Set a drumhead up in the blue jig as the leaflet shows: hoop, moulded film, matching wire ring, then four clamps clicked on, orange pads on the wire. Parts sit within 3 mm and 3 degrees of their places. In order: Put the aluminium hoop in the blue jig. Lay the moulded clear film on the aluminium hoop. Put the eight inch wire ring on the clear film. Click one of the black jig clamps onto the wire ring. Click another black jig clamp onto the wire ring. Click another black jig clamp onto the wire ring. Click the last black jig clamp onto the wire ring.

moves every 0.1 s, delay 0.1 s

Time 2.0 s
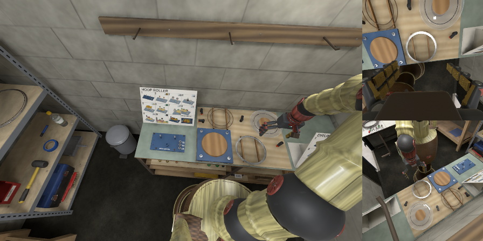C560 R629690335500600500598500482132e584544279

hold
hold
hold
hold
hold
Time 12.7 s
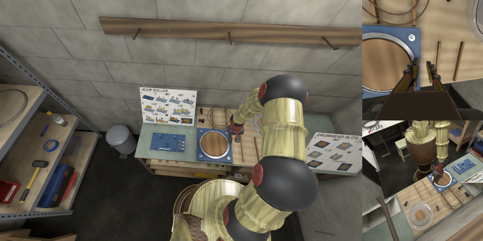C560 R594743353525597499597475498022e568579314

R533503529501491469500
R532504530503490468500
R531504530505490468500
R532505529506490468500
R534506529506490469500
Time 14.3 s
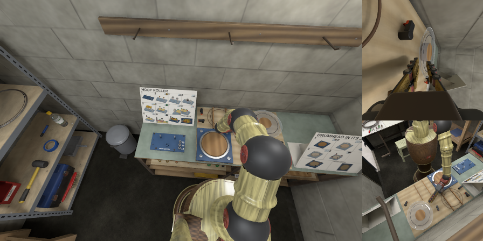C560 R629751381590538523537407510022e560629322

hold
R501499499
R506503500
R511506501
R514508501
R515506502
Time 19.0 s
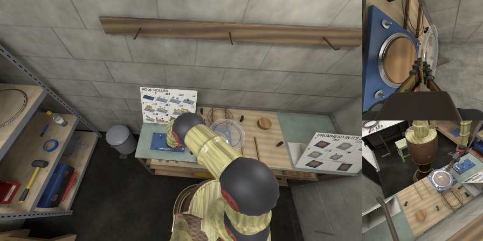C560 R545732347589539523538408511000e505607301

R470502487
R478502491
R489502494
R496502497
hold
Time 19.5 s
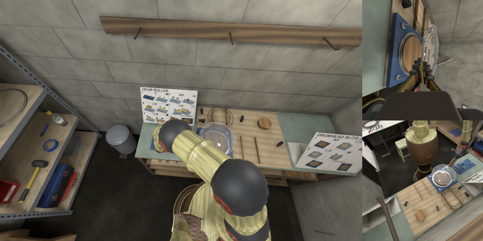C560 R531733342589539523538408511000e496609297

R501500499
hold
hold
hold
R502508499500500501500
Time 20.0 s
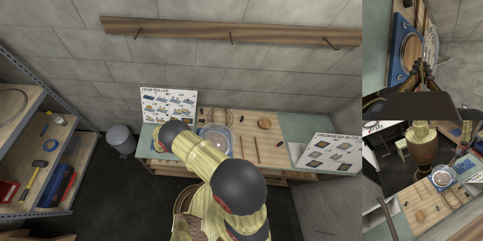C560 R530734342589540522538408511000e495610297

R503519499499501502500
R504528498499501502500
R504531499499500503500
R504528498
R503522498500499502500
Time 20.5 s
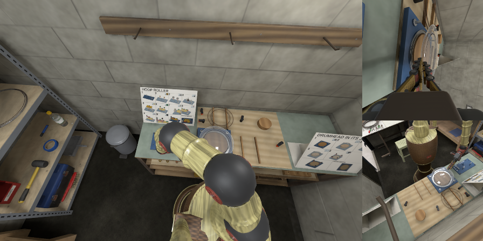C560 R532747341588543520541410512000e495618300

R501515498
R501509499500500501500
R499503499
R498501499
R498500498500500501500
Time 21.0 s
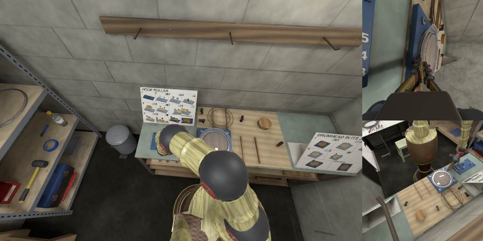C560 R532754341588543521542410512000e494625301

R498499498
R498498498
R498498498
hold
hold
R501499499
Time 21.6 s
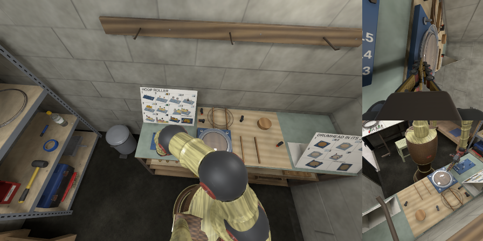C560 R530754341587544521542410512000e493625301

R502500500500500500510
R502500500500500500507
R502499499
hold
hold
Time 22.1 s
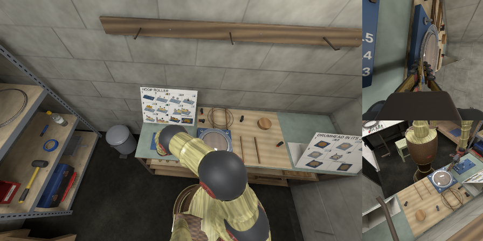C560 R531755341587544521542410512008e493625301

hold
R500498499
R496498498
R492498497
R488496496
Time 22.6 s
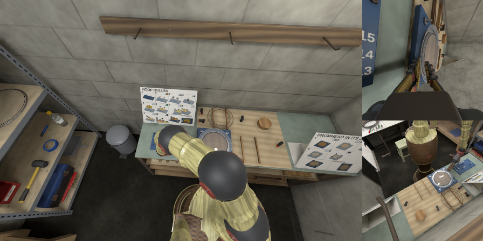C560 R530755341587544521542410512013e493625301

R487494496
R491494497
hold
R501498499
hold
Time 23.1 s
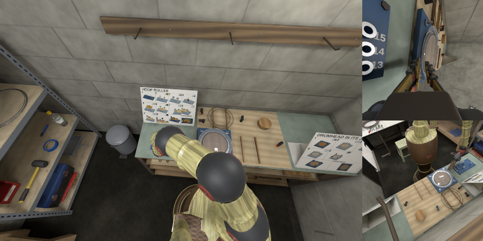C560 R525753340587544521542410512013e490624299

hold
R501488500
R504478502500500501500
R514471511499502503500
R526472520499503506500
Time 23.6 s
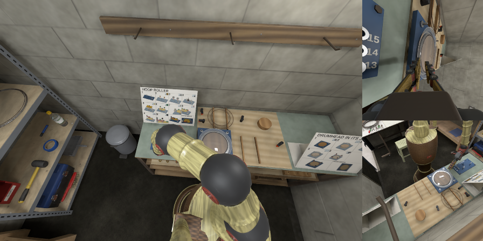C560 R527747341587545521543411513013e492620299

R534481529499505508500
R538491533498505508500
R539497535498505509500
R539499534499505510500
R539499534499506511500
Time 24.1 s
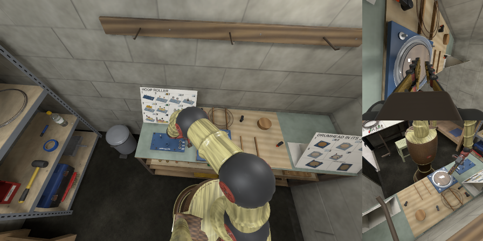C560 R547742359579560510560420510013e513606310

R539499534500506511500
R539499534500506512500
R539499534500506512500
R539499535500505512500
R539500535500505512500
